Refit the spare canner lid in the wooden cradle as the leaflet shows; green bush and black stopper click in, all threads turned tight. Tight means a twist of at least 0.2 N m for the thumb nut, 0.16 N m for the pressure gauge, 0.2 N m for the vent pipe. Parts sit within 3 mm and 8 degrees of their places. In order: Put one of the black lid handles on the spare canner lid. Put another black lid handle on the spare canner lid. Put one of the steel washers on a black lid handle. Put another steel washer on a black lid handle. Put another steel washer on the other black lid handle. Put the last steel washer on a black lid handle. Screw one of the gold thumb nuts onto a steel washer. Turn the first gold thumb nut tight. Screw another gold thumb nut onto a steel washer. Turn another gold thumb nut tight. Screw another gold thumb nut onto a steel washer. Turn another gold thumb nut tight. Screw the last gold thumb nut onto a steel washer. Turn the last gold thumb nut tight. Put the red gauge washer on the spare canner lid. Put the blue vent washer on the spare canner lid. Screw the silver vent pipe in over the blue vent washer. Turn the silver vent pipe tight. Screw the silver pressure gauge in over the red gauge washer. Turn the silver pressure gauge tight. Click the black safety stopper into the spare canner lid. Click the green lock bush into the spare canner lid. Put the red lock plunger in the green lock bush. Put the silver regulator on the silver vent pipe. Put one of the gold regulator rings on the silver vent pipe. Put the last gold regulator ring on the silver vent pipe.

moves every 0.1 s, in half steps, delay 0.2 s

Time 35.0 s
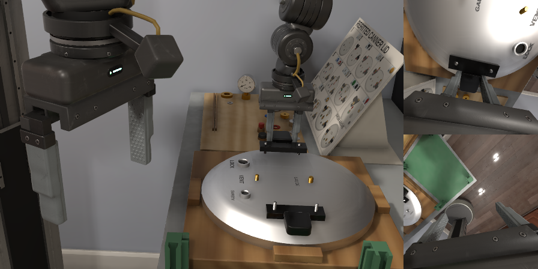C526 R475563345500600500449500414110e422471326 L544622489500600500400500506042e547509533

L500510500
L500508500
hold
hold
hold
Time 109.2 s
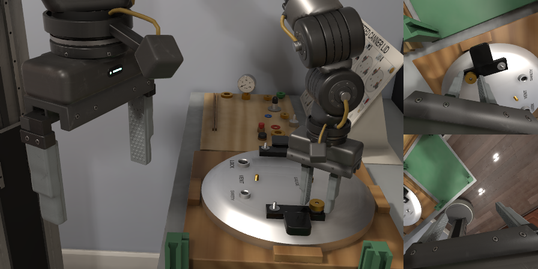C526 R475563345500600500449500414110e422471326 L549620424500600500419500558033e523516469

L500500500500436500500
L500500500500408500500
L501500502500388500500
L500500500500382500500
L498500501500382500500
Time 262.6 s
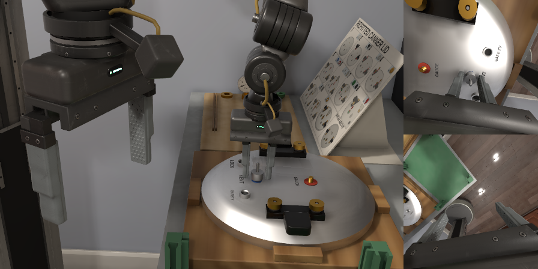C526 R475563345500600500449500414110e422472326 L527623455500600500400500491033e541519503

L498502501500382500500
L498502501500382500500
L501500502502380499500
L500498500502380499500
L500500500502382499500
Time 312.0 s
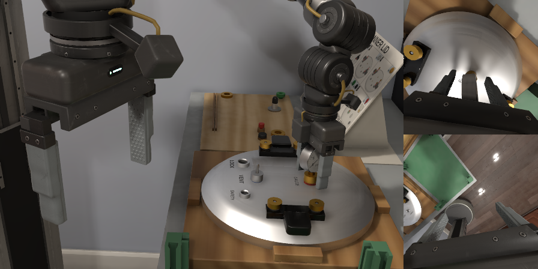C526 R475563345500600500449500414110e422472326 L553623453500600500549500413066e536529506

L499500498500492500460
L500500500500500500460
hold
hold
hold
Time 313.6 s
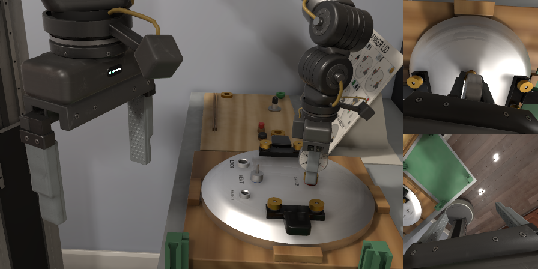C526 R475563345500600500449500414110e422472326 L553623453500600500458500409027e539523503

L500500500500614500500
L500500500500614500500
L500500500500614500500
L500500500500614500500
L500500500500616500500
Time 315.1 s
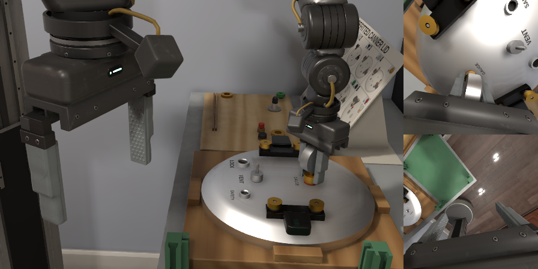C526 R475563345500600500449500414110e422472326 L553623453500600500441500581031e542510495

hold
hold
hold
L500498500500496500500
L500498500500478500500
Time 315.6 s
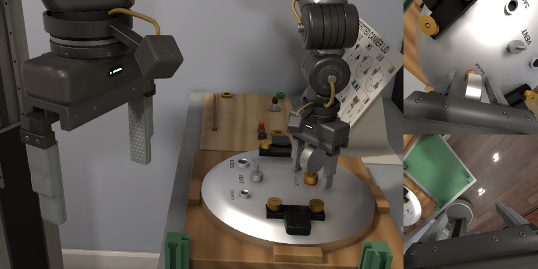C526 R475563345500600500449500414110e422472326 L553623453500600500441500581066e542510495

L500500500500454500500
L499502503500424500500
L501500502500402500500
L501500502500388500500
L500500500500386500500
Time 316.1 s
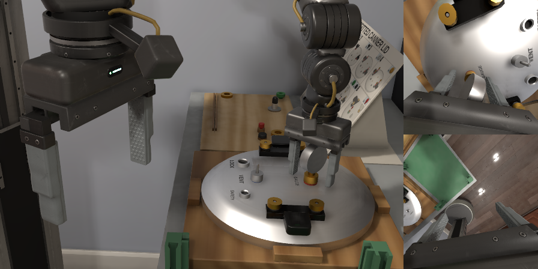C526 R475563345500600500449500414110e422472326 L553623453500600500411500545066e542513498

L498500501500386500500
L500500500500386500500
L500500500500386500500
L498500501500386500500
L500500500500386500500
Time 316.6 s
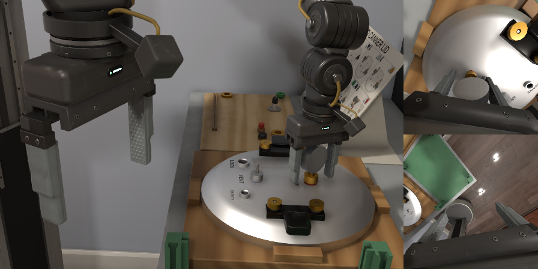C526 R475563345500600500449500414110e422472326 L553623453500600500413500451066e540520502

L500500500500388500500
L498500501500386500500
L500500500500388500500
L500500500500386500500
L500500500500390500500e493516500
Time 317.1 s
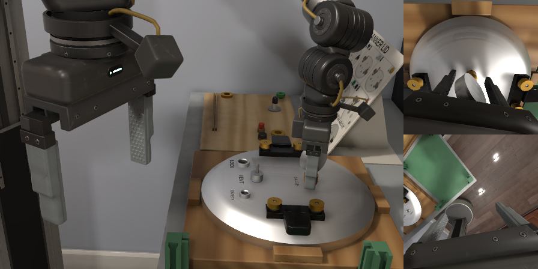C526 R475563345500600500449500414110e422472326 L553623453500600500493500400066e538526505

L500500500500408500500
L500500500500432500460
L498500501500462500460
L500500500500486500460
L499500498500498500460
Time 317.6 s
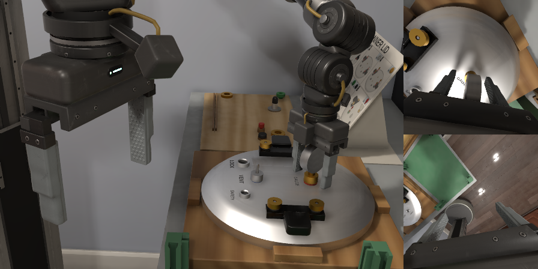C526 R475563345500600500449500414110e422472326 L553623453500600500559500419052e536529506

L499500498500500500472
hold
L500500500500504500500
L500500500500522500500
L500500500500546500500
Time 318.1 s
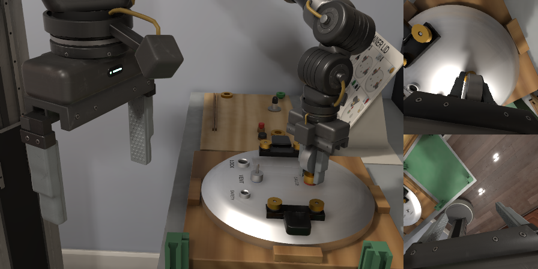C526 R475563345500600500449500414110e422472326 L553623453500600500558500419027e536529506

L500500500500576500500
L500500500500600500500
L500500500500612500500
L500500500500614500500
L500500500500614500500
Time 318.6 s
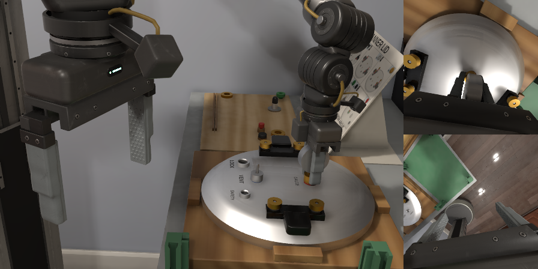C526 R475563345500600500449500414110e422472326 L553623453500600500486500401027e538526505

L500500500500616500500
L500500500500614500500
L500500500500614500500
L500500500500614500500
L500500500500614500500
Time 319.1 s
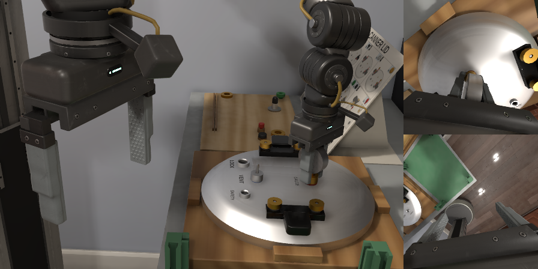C526 R475563345500600500449500414110e422472326 L553623453500600500415500448027e540520502

L500500500500614500500
L500500500500614500500
L500500500500614500500
L500500500500610500500
L500500500500590500500
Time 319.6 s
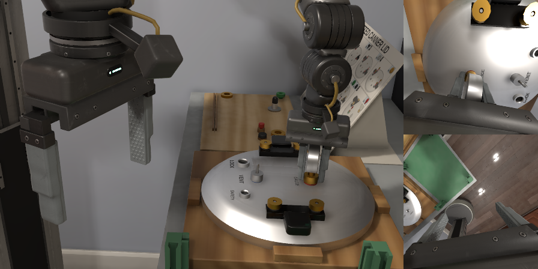C526 R475563345500600500449500414110e422472326 L553624453500600500414500551027e541513498

L500500500500568500500
L500500500500538500500
hold
L500500500500502500500
hold
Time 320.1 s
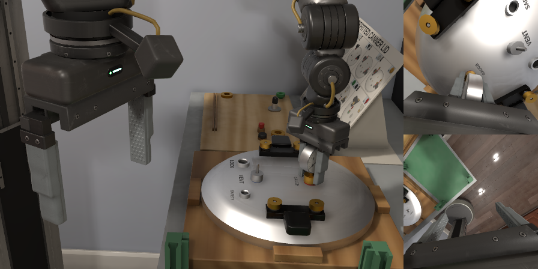C526 R475563345500600500449500414110e422472326 L553624453500600500441500581027e542510495

hold
L500500500500500500539
hold
hold
hold
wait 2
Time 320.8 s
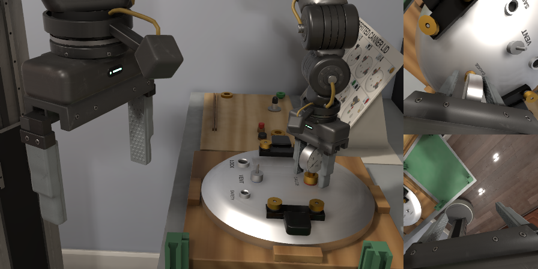C526 R475563345500600500449500414110e422472326 L553624453500600500441500581066e542510495

L500500500500488500500
L500498500500468500500
L501498502500440500500
L501500502499412498500
L499500503500392500500
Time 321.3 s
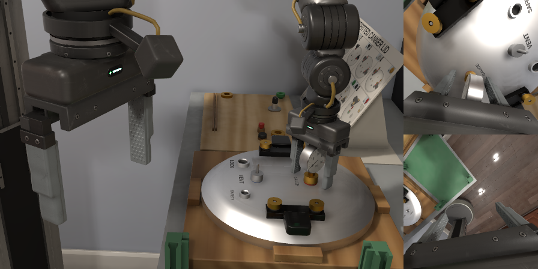C526 R475563345500600500449500414110e422472326 L553623453500600500430500572066e542511496

L500500500500386500500
L500500500500386500500
L500500500500386500500
L500500500500386500500
L500500500500386500500
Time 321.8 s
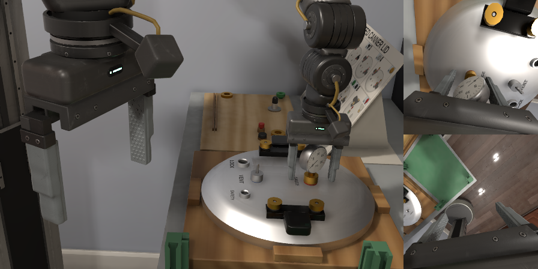C526 R475563345500600500449500414110e422472326 L553623453500600500401500488066e541518501

L500500500500388500500
L500500500500388500500
L500500500500388500500
L498500501500386500500
L498500501500386500500
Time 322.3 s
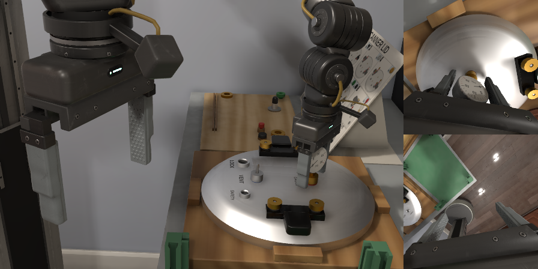C526 R475563345500600500449500414110e422472326 L553623453500600500454500411066e539524504

L500500500500386500500
L500500500500398500500
L500502500500420500500e495510499
L500500500502448499460
L499500498500474500460
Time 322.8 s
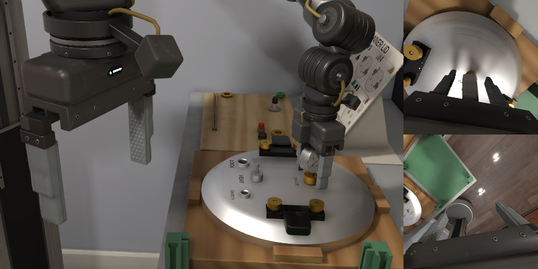C526 R475563345500600500449500414110e422472326 L553623453500600500544500410066e536529506

L499500498500492500460
L500500500
L500500500500502500465
hold
hold
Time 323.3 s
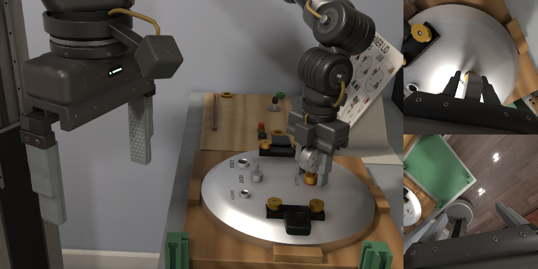C526 R475563345500600500449500414110e422472326 L553623453500600500559500419030e536530506

hold
L500500500500512500500
L500500500500532500500
L500500500500560500500
L500500500500588500500
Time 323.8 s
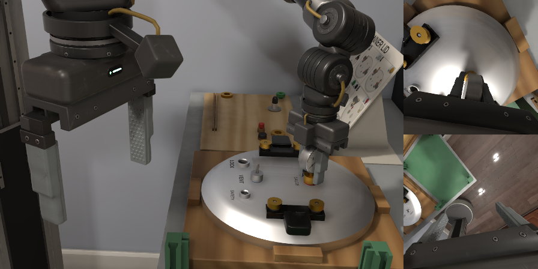C526 R475563345500600500449500414110e422472326 L553623453500600500551500414027e536529506

L500500500500606500500
L500500500500614500500
L500500500500616500500
L500500500500614500500
L500500500500614500500
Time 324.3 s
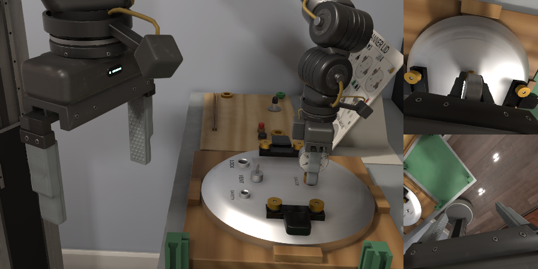C526 R475563345500600500449500414110e422472326 L553624453500600500458500409027e539524504

L500500500500614500500
L500500500500614500500
L500500500500612500500
L500500500500612500500
L500500500500614500500
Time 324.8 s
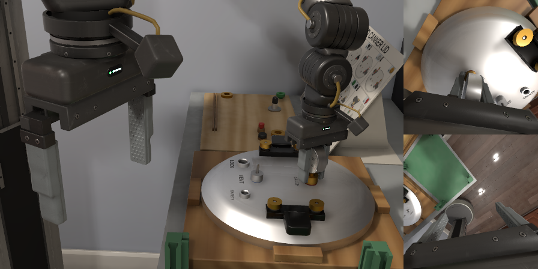C526 R475563345500600500449500414110e422472326 L553624453500600500401500484027e541518501

L500500500500500500500
hold
hold
hold
hold
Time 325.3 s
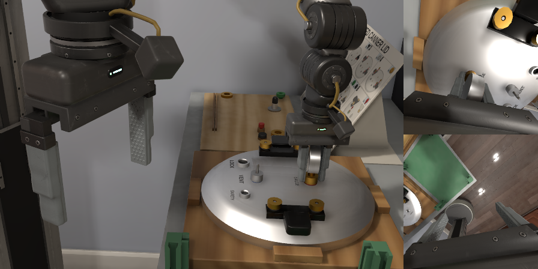C526 R475563345500600500449500414110e422472326 L553624453500600500400500494027e541517500

L501500502500502500500
L501500502500512500500
L501500502502526499500
L501500502502536499500
L500500500500536500500
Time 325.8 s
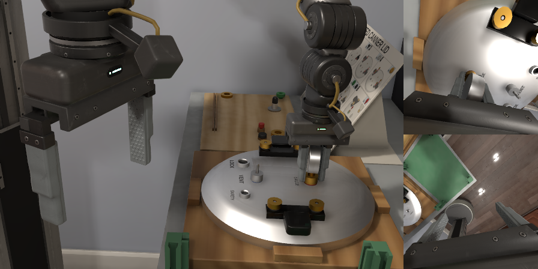C526 R475563345500600500449500414110e422472326 L553624453500600500400500503027e541516500

L500500500500526500500
hold
hold
hold
L500500500500494500500
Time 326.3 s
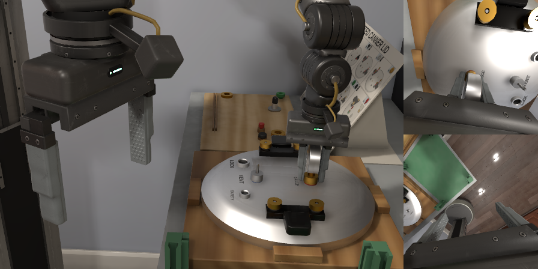C526 R475563345500600500449500414110e422472326 L553624453500600500401500517027e541515499

L500500500500486500500
L500500500500480500500
L500500500500478500500
hold
hold
hold
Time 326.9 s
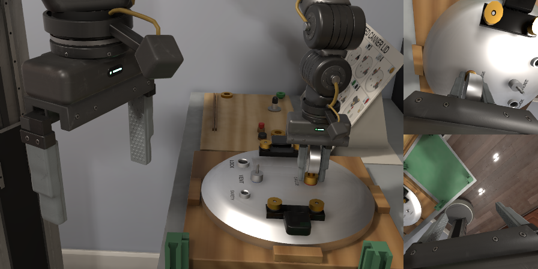C526 R475563345500600500449500414110e422472326 L553624453500600500400500506027e541516499

L500500500500498500510
hold
hold
hold
hold
hold
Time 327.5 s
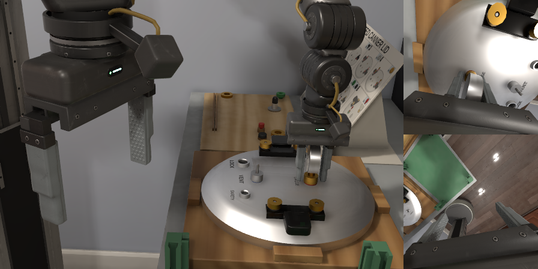C526 R475563345500600500449500414110e422472326 L553624453500600500400500504037e541516499

L500492500
L500482500
L501462502
L499440503
L500424500
L500418500
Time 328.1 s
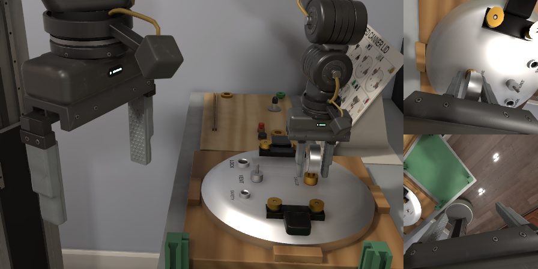C526 R475563345500600500449500414110e422472326 L553617453500600500400500504037e543511502

L498430508
L495448526
L491472550500500500496
L487488578
L485502603
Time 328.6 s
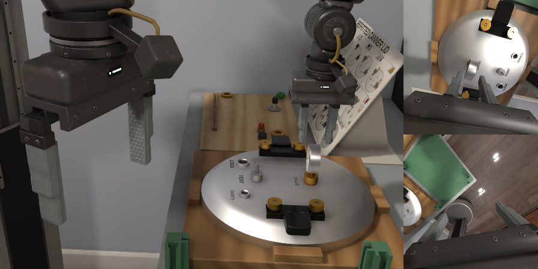C526 R475563345500600500449500414110e422472326 L552602458501600500400500504033e548502510

L481514619
L477526628501502502500
L476536629
L476544629e483512611
L476548627e477512608
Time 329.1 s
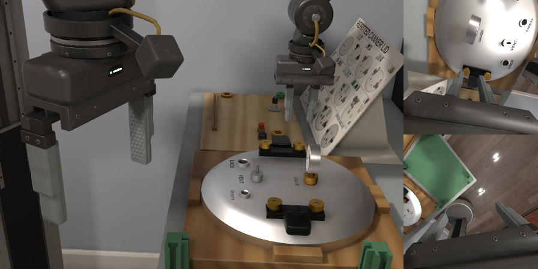C526 R475563345500600500449500414110e422472326 L549605483500600500400500505033e549503537

L479550623e471514602
L480552625e465514601
L479552623e463512593
L481550612498502501500e463510578
L483552595
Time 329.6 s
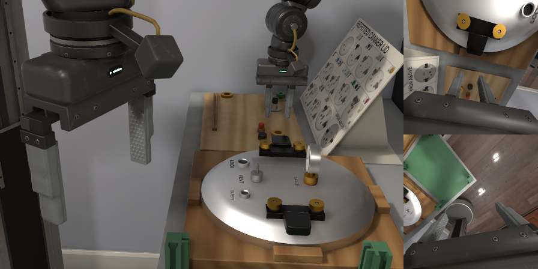C526 R475563345500600500449500414110e422472326 L543618518500600501400500505033e542506562

L487550571
L491544543
L496534521
L499520505
L500508500
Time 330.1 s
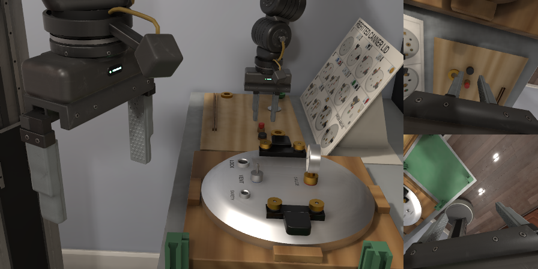C526 R475563345500600500449500414110e422472326 L540630534499600500400499506033e536510571

hold
hold
L500500500
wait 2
L500516500
L501530502
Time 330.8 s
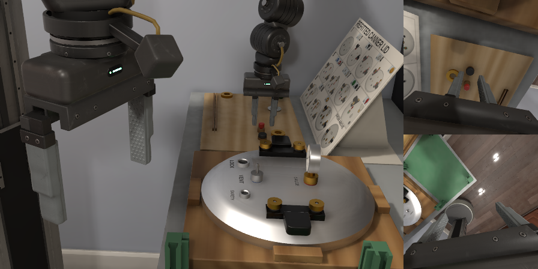C526 R475563345500600500449500414110e422472326 L540631534499600500400499506033e536511570

L501532502
L502526499501500497500
L500522500
L500518500
hold
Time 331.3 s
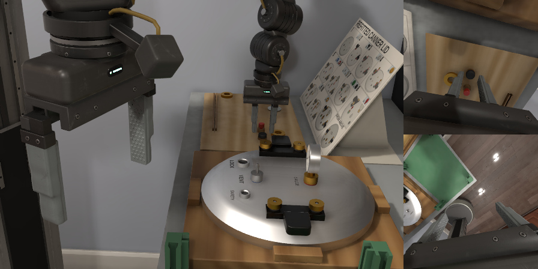C526 R475563345500600500449500414110e422472326 L540637534500600500400500506033e536515567

L500504500
hold
L500500500500500500478
hold
hold
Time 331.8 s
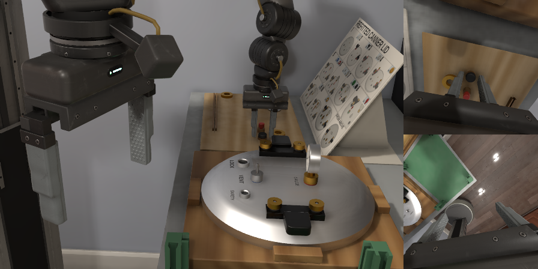C526 R475563345500600500449500414110e422472326 L540639534500600500400500506033e536516567

hold
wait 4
L500488500
L499474498
L497460490499500503500
L492454479
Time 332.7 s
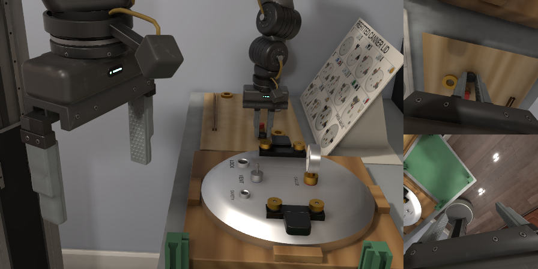C526 R475563345500600500449500414110e422472326 L540638534501600500400501506020e536515568

L484452454
L474458427500500500500
L466460401
L463458385e535500418
L457458376
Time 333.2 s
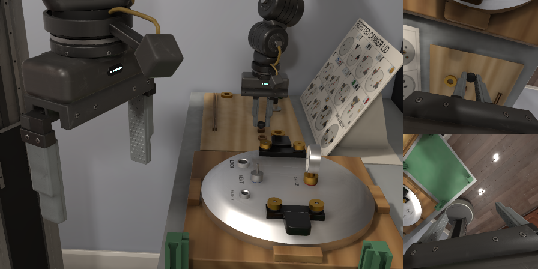C526 R475563346500600500449500414110e422472326 L536627523500600500400500506020e539511564

L458456373
L458456373
L460458372
L462460371
L463462370
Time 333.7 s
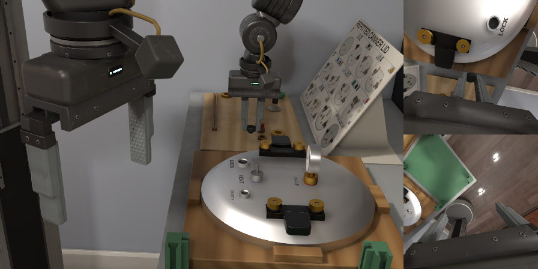C526 R475563345500600500449500414110e422472326 L525615489500600500400500506020e546512537

L471466368e496488362
L478472368
L492482371
L502494380
L510510400
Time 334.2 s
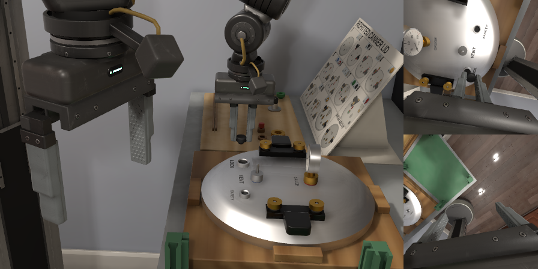C526 R475563345500600500449500414110e422471326 L519608457499600500400499506020e544511504

L509522427
L506528459
L502524485
L502514499
hold
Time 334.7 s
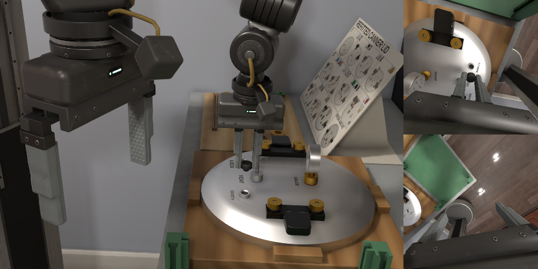C526 R475563345500600500449500414110e422471326 L520612440499600500400499506019e538513490

hold
hold
hold
hold
hold
